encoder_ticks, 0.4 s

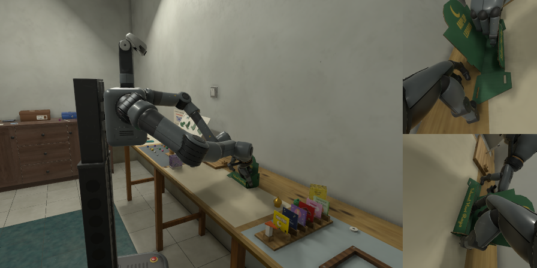R joints 44 51 -60 96 68 -43 -44, 621 -124 26, 38 -13 -92, 10 99 -10, 35, tips 17 11 122, 27 80 125, 6 45 63, -14 43 57. L joints 82 41 -119 80 42 -4 62, 649 56 4, 5 -4 -100, -70 72 -7, 33, tips 16 -12 110, 27 -79 110, 6 -44 75, -13 -40 66. Torso joints 665. Base. Camera 109 -1161 518, 24 95 -21, 97 -24 2
2554,2626,1365,3137,2818,1562,1547,35,17,11,122,27,80,125,6,45,63,-14,43,57,2976,2515,695,2959,2521,2002,2753,33,16,-12,110,27,-79,110,6,-44,75,-13,-40,66,665,0,0,2048

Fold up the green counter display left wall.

2556,2614,1352,3116,2809,1556,1546,20,18,19,122,26,74,125,6,45,63,-13,43,57,3018,2514,672,2979,2548,2004,2763,31,19,-14,109,27,-79,111,6,-44,75,-13,-40,67,664,0,0,2048
